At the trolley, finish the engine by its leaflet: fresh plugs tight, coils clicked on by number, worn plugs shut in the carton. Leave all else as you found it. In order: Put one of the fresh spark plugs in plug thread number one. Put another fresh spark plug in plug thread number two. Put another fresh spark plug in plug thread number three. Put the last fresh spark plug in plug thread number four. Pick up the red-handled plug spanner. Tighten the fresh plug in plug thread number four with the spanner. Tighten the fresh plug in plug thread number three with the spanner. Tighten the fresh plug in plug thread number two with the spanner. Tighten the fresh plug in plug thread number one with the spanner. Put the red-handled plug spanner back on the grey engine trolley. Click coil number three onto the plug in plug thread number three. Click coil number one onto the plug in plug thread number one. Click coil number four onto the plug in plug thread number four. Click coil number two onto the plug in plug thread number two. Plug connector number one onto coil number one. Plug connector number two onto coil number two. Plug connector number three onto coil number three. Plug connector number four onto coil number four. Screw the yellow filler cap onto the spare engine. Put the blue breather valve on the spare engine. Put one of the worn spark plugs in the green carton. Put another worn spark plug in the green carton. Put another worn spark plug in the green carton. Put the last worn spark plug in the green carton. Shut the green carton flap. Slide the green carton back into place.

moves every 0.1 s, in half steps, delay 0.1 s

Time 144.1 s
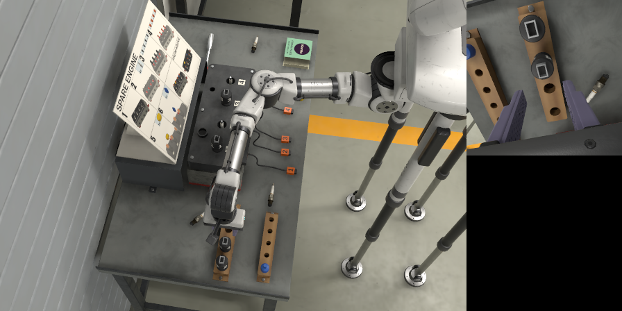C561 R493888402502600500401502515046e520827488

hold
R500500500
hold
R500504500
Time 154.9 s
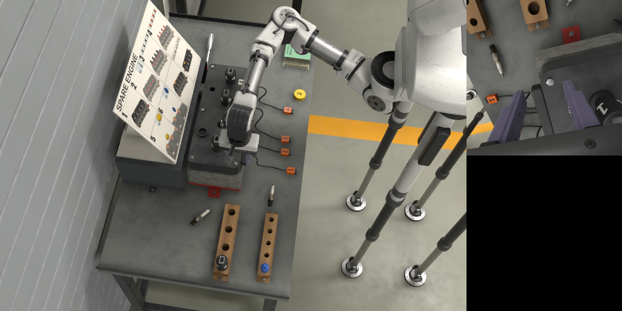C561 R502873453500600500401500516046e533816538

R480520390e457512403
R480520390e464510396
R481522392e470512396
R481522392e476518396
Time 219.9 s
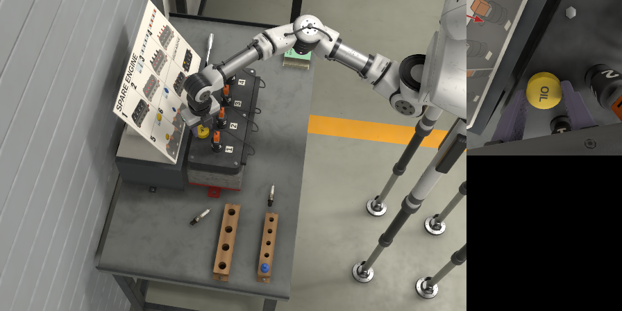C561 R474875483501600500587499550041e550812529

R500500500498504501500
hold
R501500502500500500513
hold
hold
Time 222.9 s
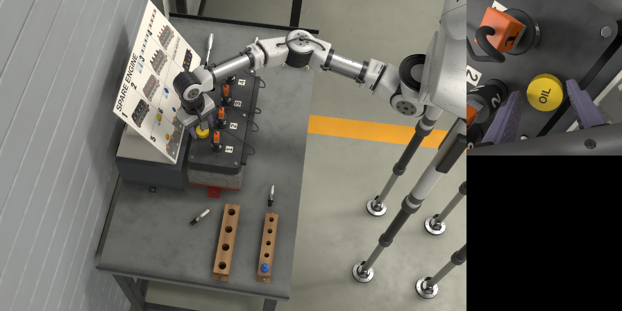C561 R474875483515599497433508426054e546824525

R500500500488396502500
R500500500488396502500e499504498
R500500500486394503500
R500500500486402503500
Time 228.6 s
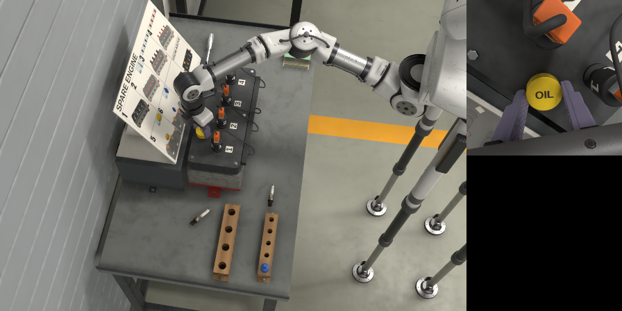C561 R473876483514599498569489429041e547811522

hold
hold
hold
hold
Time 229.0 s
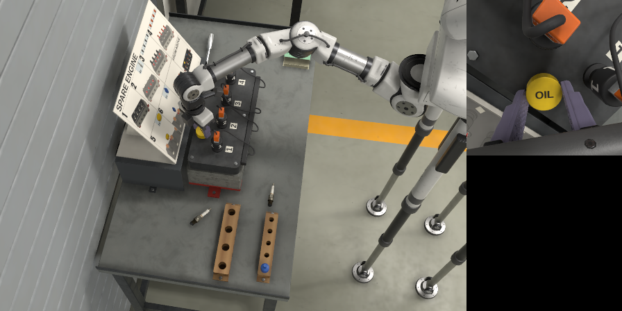C561 R473876483514599497569489429041e548811522

hold
hold
hold
R500500500496458500500
R500500500489416501500e496512500
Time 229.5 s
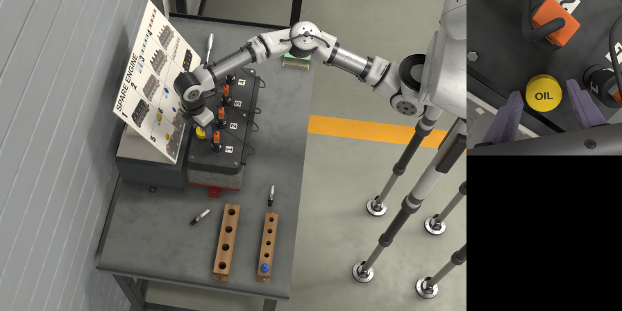C561 R474876483514599497569488429054e548811522

R500500500485394501500
R500500500486394503500e497510504
R500500500486394503500
R499500498486394503500
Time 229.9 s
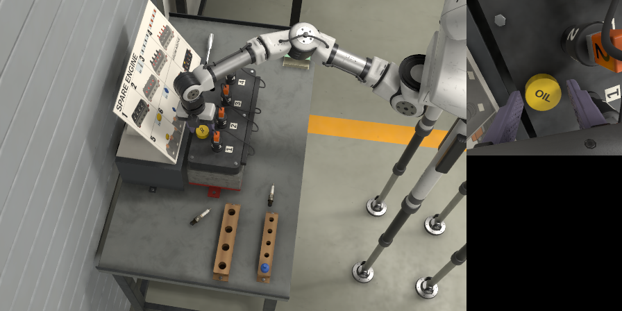C561 R474876483514599497598485488054e547813523

R500502500485394501500e499510503
R500500500488394502500
R500498500486394503500
R500500500486394503500e497514504
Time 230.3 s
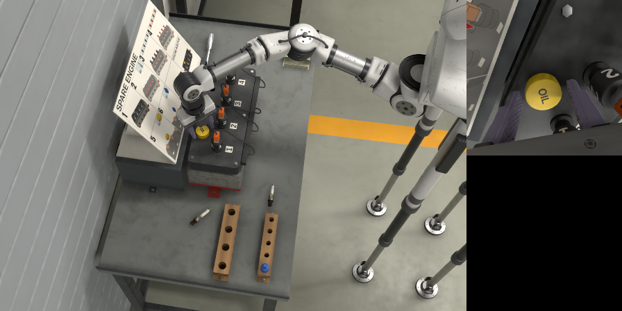C561 R474876483514599498580490560054e547816524

R500502500486394503500
R500500500488392502500e497508499
R500500500487394500500
R500500500485394501500e497510499
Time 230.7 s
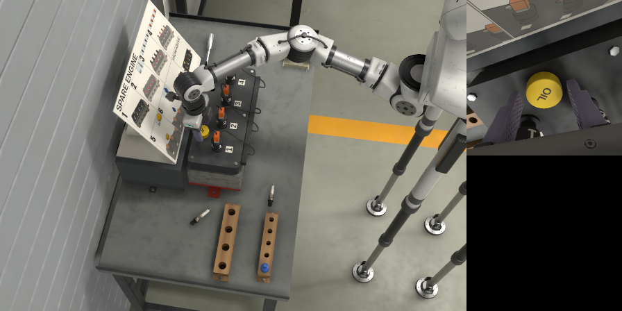C561 R474876483514599497516500599054e547818525

R500502500486394503500
R500500500486394503500e501506502
R500500500486394503500
R500500500486394503500
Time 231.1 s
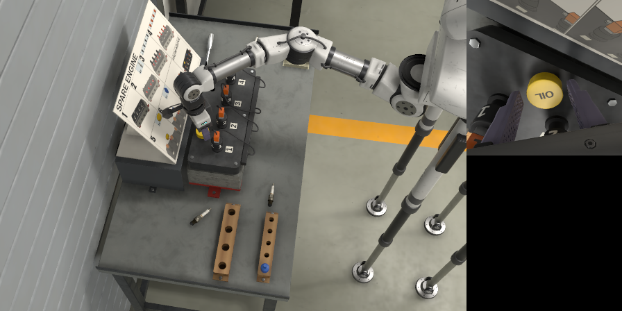C561 R474876483514599497444510582054e546820525

R500500500486392503500e498508501
R500500500488394502500
R500500500488394502500e499504498
R500502500485394501500
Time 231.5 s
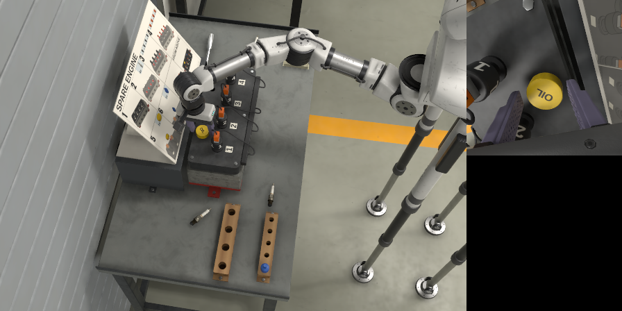C561 R474876483514599497403514520054e546822525

R500500500485394501500e499504498
R500500500486394503500
R500498500486392503500
R500500500486392503500e501506502
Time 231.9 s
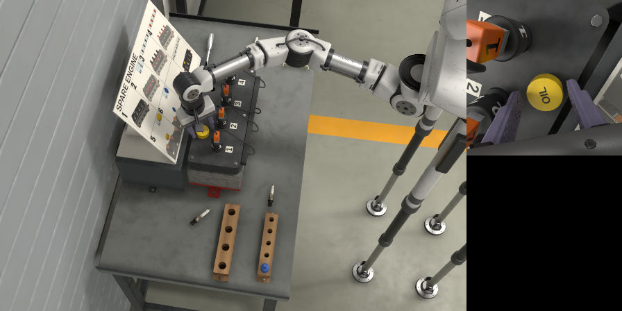C561 R474876483515599497416511447054e546824525

R500500500486394503500
R500500500488402502500
R500500500491436500500e502500499
R500502500
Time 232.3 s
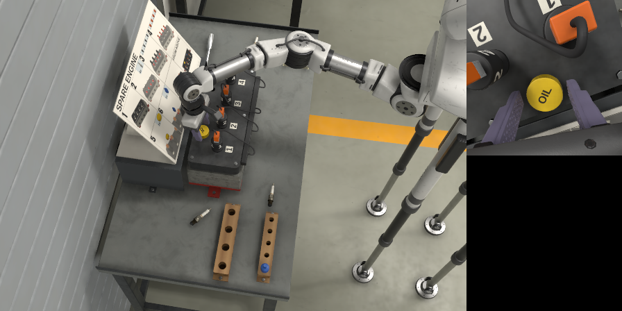C561 R474876483515599498475502403054e546825525

R500500500
R500500500500500500500
hold
hold
R500500500500500500497
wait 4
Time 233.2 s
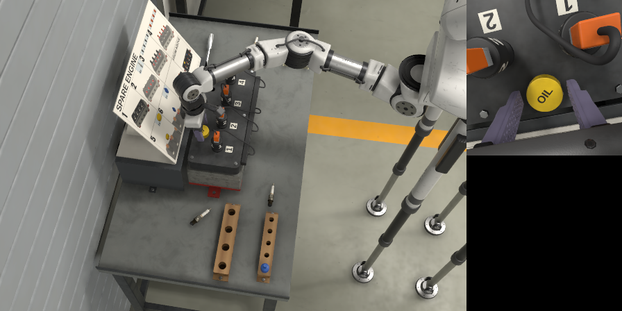C561 R474876483515599498486500401052e546825525

R500500500500500500497
hold
R500500500500500500497
hold
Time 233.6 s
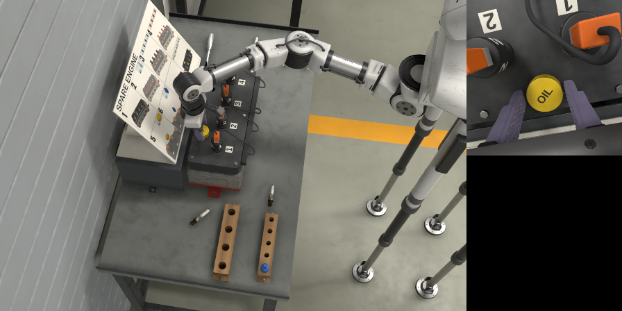C561 R474876483515599498486500401048e546825525

R500500500500500500497
hold
R500500500500500500497
hold
R500500500500500500497
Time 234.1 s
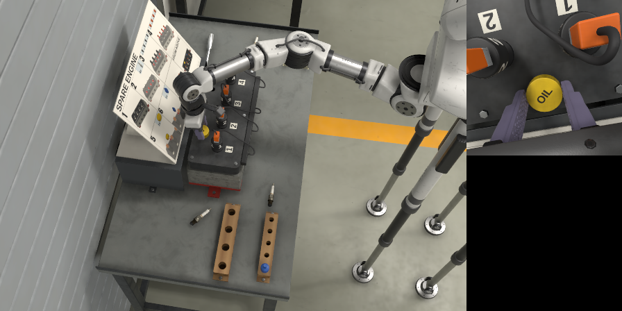C561 R474876483515599498486500401041e546825524

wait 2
R500500500506542499500
R500500500511586499500
R500500500515606499500e501496502
R500500500517606498500
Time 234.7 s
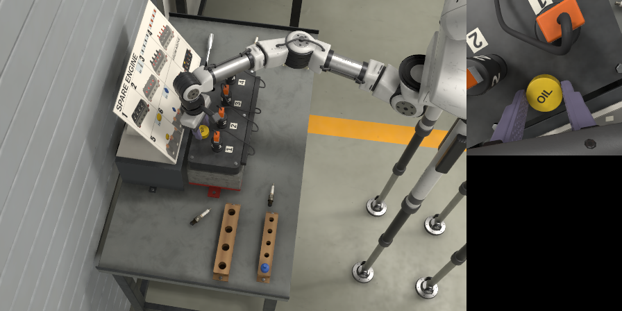C561 R474876483514599496442505419041e546825525

R501500502516606496500e498490496
R501500502516606496500
R501500502515606494500e499486494
R503502501515608494500
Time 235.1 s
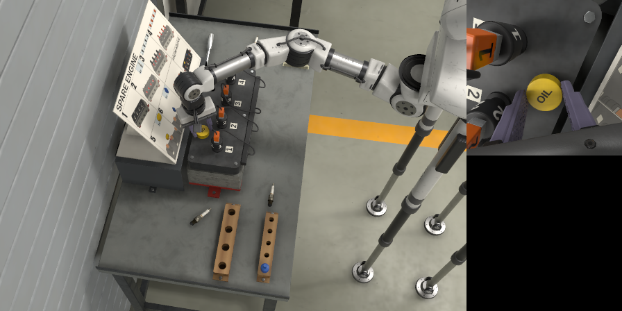C561 R474876483513599497405512472041e546824526

R503502501515608494500
R503502501515606494500e500492496
R503502501513606495500
R503502501514606497500
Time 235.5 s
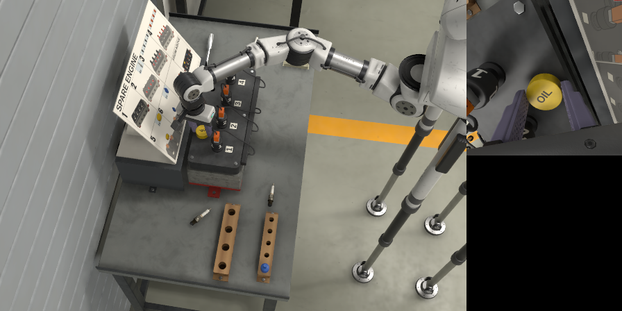C561 R473876483514599497412514546041e546822525

R503502501516606496500e501492497
R503500501516606496500
R503500501514608497500e502486499
R503500501514606497500
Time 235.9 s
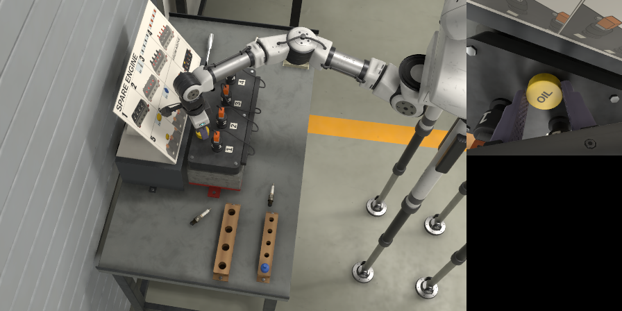C561 R473877483514599497469507595041e546820525

R503500501516606496500
R503500501516606496500e500486496
R502500499516606496500
R502500499516606496500
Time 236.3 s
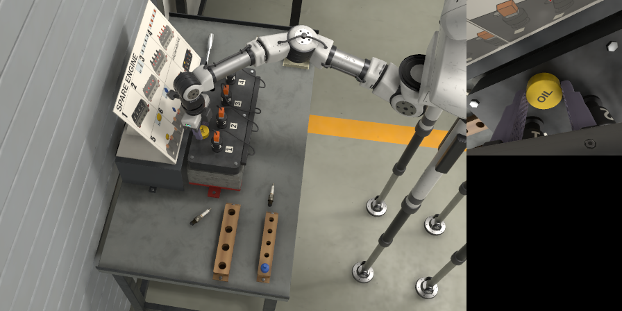C561 R473877483514599496543497590041e547818525

R502502499516608496500e502486495
R502502499516608496500
R503502501516606496500
R503502501515606494500e500488491
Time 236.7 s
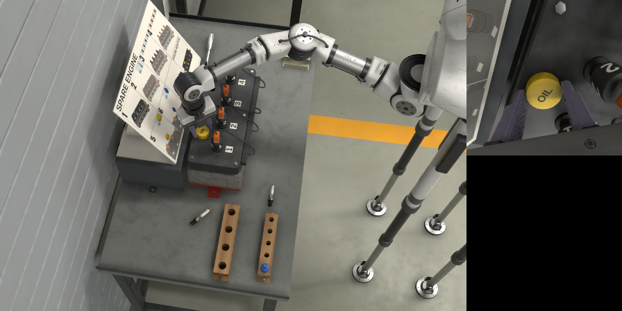C561 R473877483513599497593489535041e547815524

R503502501515606494500
R503500501515606494500
R503500501515608494500e500488491
R503500501514602497500
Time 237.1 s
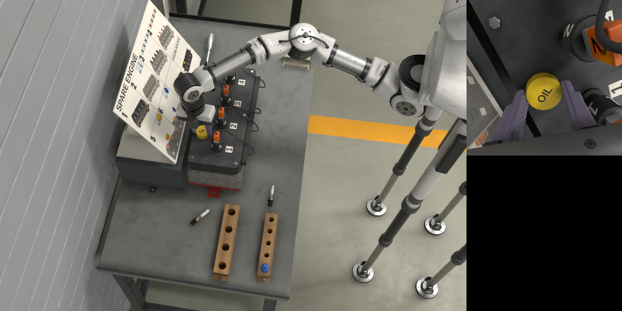C561 R473877483514599498591486462042e547813523

R502500499508566498507
R502500499504526498500
R502500499499506498507
hold
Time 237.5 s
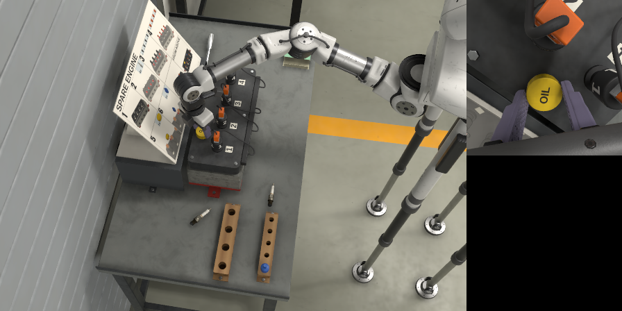C561 R474877483514599498570489430041e547812522

R502500499500502500500
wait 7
R502500499499500498513
hold
hold
hold
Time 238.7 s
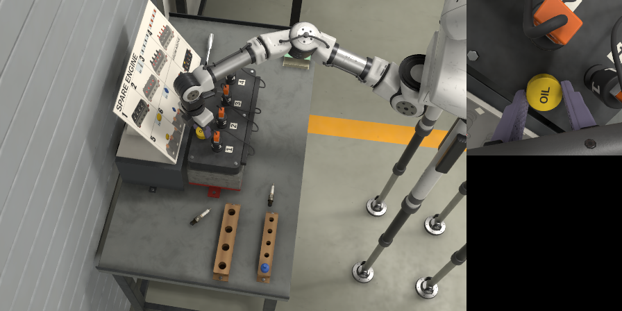C561 R474877483514599498569489429041e547812522

hold
hold
hold
hold
R497470499500500500472
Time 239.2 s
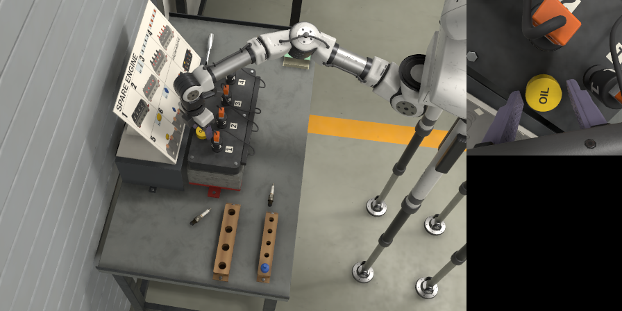C561 R474877483515599498569488429054e547812522

R491438500e502472483
R477412503e495470462
R464406506e488478440
R461414503500498500500
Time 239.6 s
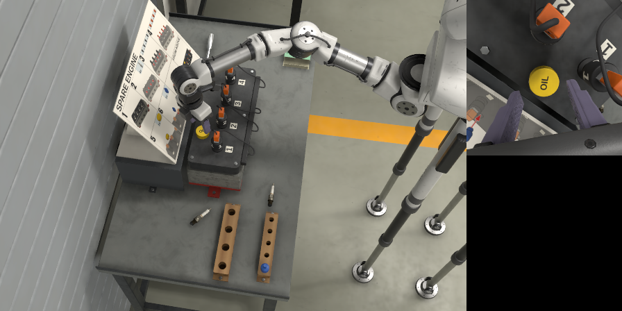C561 R472866484514599498569488429054e547808519

R464426501501496502500
R470436496501492502500
R486446474498474501500
R502460449495456503500
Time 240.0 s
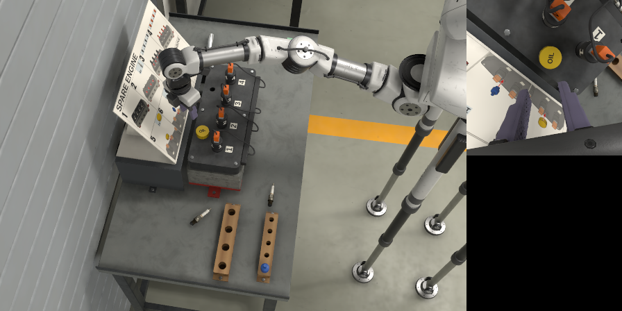C561 R464850484514599498571488431027e543807502

R519486438496446505500
R532510437496446505500e515472549
R542526434493446504500
R545530428493442504500
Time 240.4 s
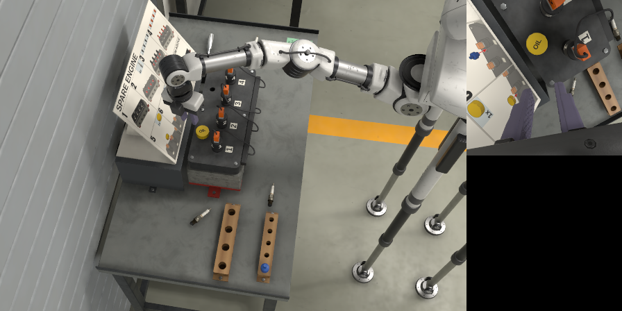C561 R467846472512599499591488460026e544804501

R547532422493438504500
R549532422493438504500e500498513
R549534423495438503500e501500506
R549532423495438503500e498504501
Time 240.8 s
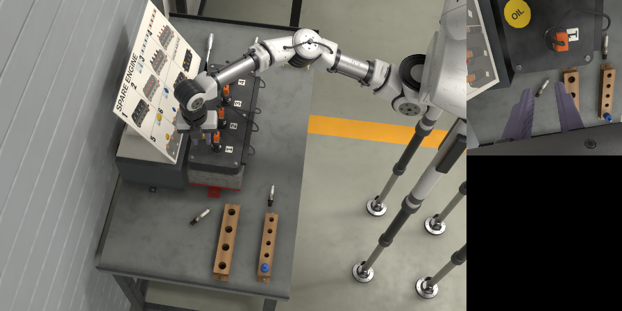C561 R478853455510600499599490507026e546802508

R547532422495438503500e494512494
R547532422495438503500e494512489
R547532422495438503500e493512483
R549532423495438503500
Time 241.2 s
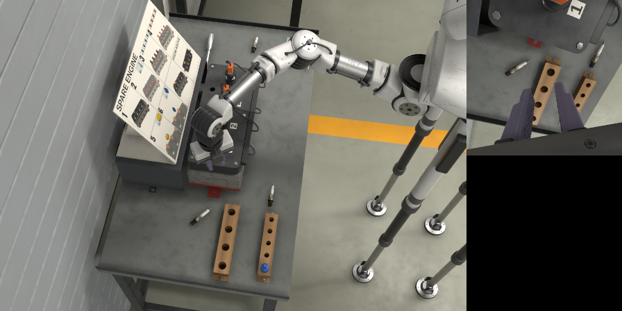C561 R487859441508600499589493545026e545804506

R548532424495438503500
R548532424496438502500
R547532422497438504500e492514464
R549532422497438504500
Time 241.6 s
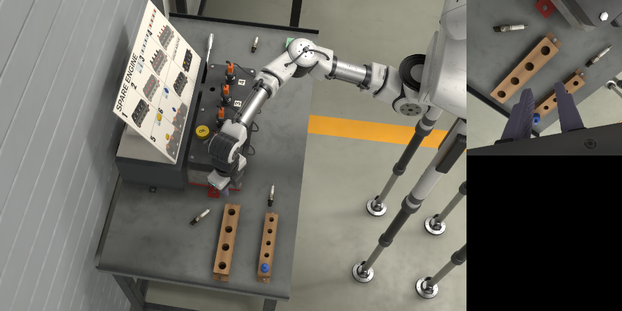C561 R497865425506600499561497579026e543807501

R549530423497438504500
R549532423497436504500
R548532424497436504500e494518451
R547532422499438503500
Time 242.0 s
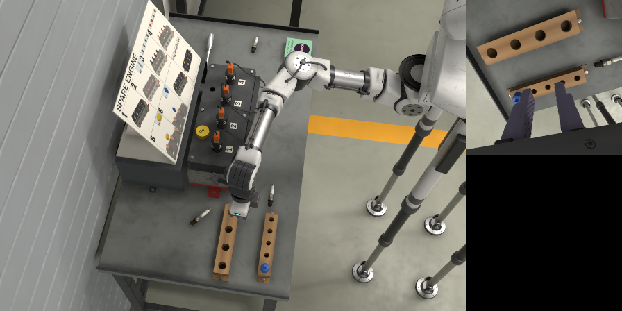C561 R507872410504600499520500598026e541811493

R548532424499438503500
R549532423499438503500
R545542428499442503500e502526444
R541560432499446503500e503532446
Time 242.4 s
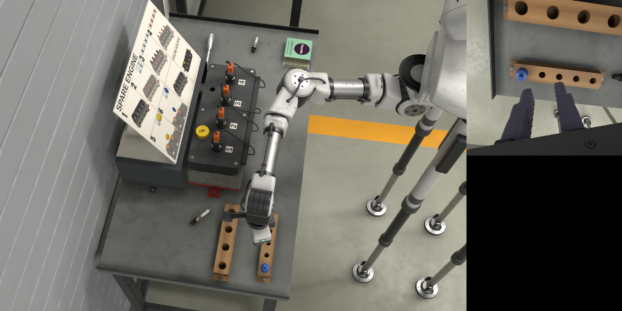C561 R517879394502600500475501597026e541816481

R531572452499460503500e501534461
R515574474499480503500
R505554493500494500500
R501526497500498500500
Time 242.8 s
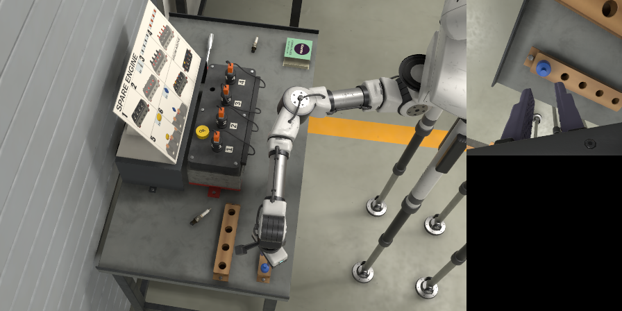C561 R523892384500600500448500586026e541823472

hold
hold
R498502501
R498522501
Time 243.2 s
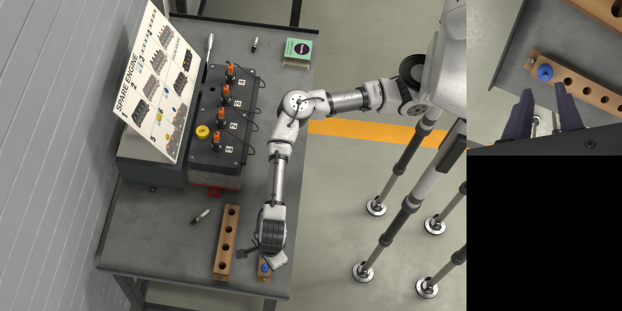C561 R524896383501600500447500585026e541825471

R496544500
R496556500500502500500e499528494
R495554498e501522493
R497534499
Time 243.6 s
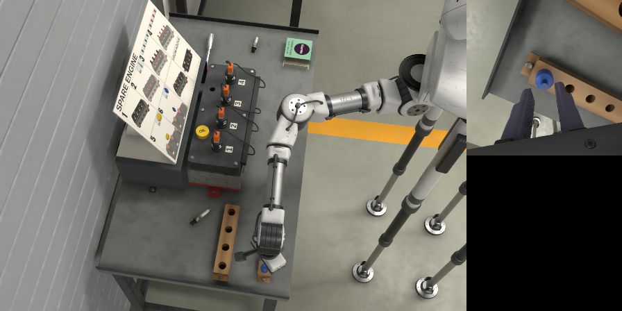C561 R523903383501600500448500585026e541829470

hold
hold
hold
R500500500500500500474
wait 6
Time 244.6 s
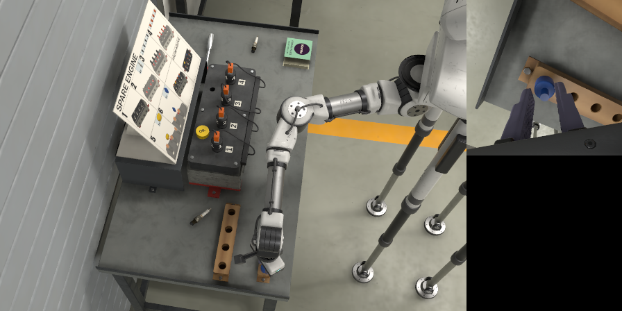C561 R523907383500600500448500586026e541831470

hold
hold
hold
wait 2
R500468500e500478504
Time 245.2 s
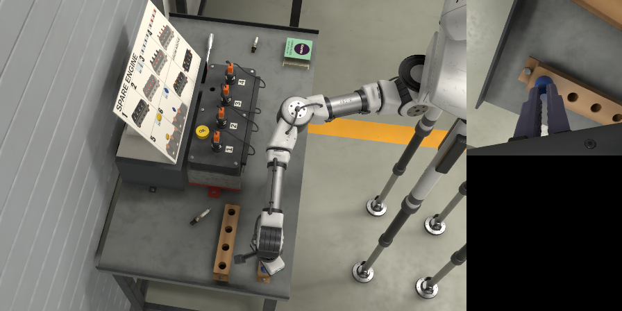C561 R523907383500600500448500586008e541831470

R500434500e501458506
R500404500e502450508
R501396502e504452507
R498388508e506444511
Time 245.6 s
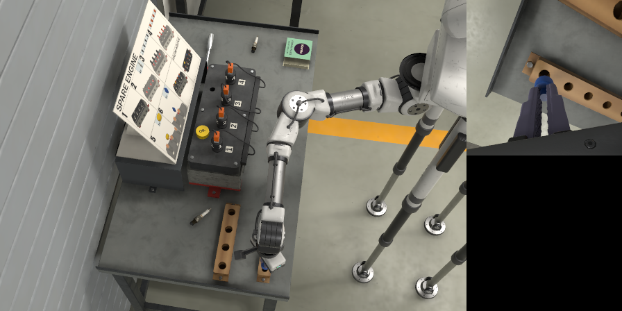C561 R523896383500600500448500586008e541824471

R495390516501502497500e508440514
R490398537499504498500
R483410557500506500500
R477432579500506500500
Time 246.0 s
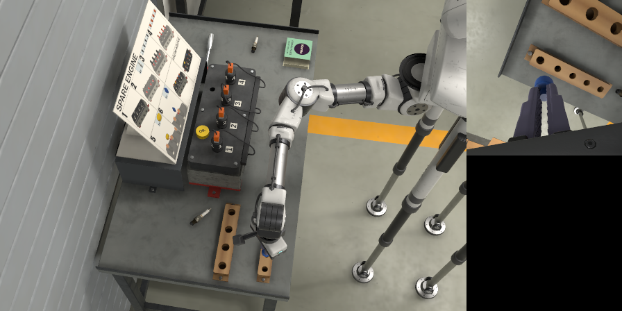C561 R521873387501600500449501586008e542813475

R472450592502508499500e503470580
R470462600502510499500e506472587
R471466602502510499500e509480588
R469466603500508500500e513482586
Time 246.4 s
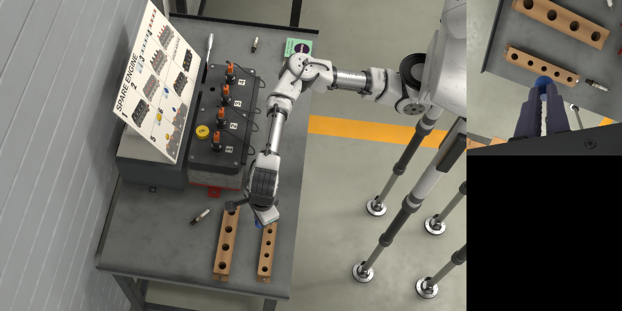C561 R516862405501600500454501589008e543806491

R468468606500508500500e516482585
R470468605502508499500e520484580
R469468603502510499500e524484574
R469468603500510500500e526484570
